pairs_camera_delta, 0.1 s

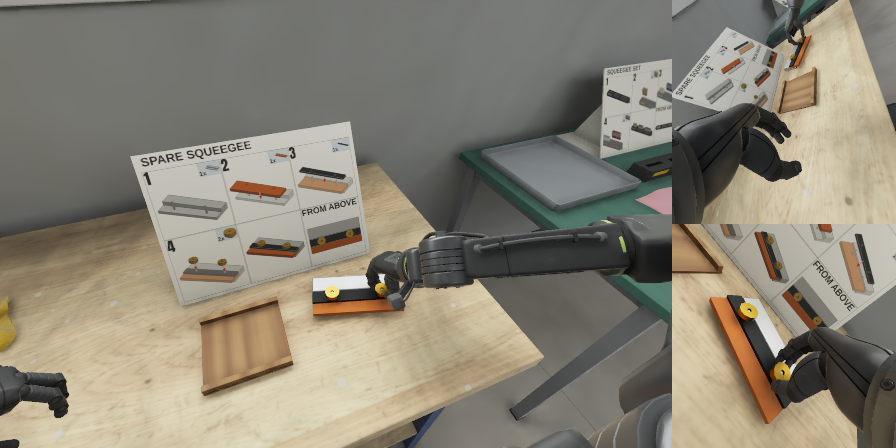R 92 132 604, 0 73 68, -54 -58 61, 18, tips 10 24 104, 21 53 105, 6 56 104, -9 36 47, -18 35 42. L -353 235 352, 0 73 68, -57 56 -60, 34, tips 12 -16 104, 20 -62 105, 5 -62 105, -8 -34 56, -18 -33 50. Base. Head -20 43. Camera 1423, 0 -73 -68

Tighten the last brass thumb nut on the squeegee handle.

R: position x=+1 y=+2 z=+3 rotation rx=+0.0 ry=+16.5 rz=+15.3 grip=-15 thumb thumb_x=+4 thumb_y=+29 thumb_z=-13 index index_x=-3 index_y=-13 index_z=-4 middle middle_x=-1 middle_y=-13 middle_z=-6 ring ring_x=+0 ring_y=+0 ring_z=+0 little little_x=+0 little_y=+0 little_z=+0 | L: position x=+0 y=+0 z=+0 grip=+1 thumb thumb_x=+0 thumb_y=+0 thumb_z=+0 index index_x=+0 index_y=+1 index_z=+0 middle middle_x=+0 middle_y=+0 middle_z=+0 ring ring_x=+0 ring_y=+0 ring_z=+0 little little_x=-1 little_y=+0 little_z=-1 | base forward=+0 left=+0 turn_left=+0.0
